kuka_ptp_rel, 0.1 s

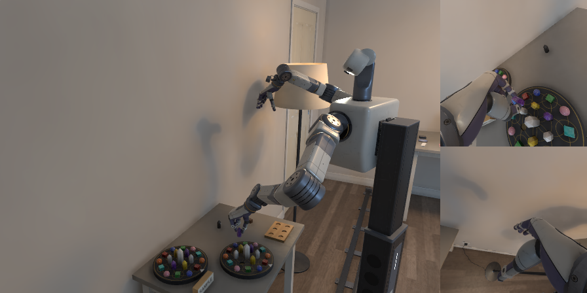R joints 98 23 -70 91 -116 97 -119, 606 -54 572, 0 0 -100, 100 0 0, 96, tips 15 -12 123, 21 106 124, 4 106 125, -13 107 122, -28 104 102. L joints -55 62 12 123 9 -45 72, 318 442 136, 0 -1 -100, -92 -39 0, 5, tips 15 -32 124, 16 -60 125, 7 -45 63, -10 -42 56, -22 -41 51. Torso joints 848. Camera -529 1269 886, 72 -62 -30, -66 -75 -2

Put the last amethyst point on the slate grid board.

R: PTP_REL {A1 -0.04, A2 -0.10, A3 -0.05, A4 -0.24, A5 -0.05, A6 -0.10, A7 -0.12}
L: PTP_REL {A1 -1.22, A2 -3.17, A3 1.49, A4 -1.85, A5 1.55, A6 3.68, A7 -5.16}
L: GRIP(0.0)
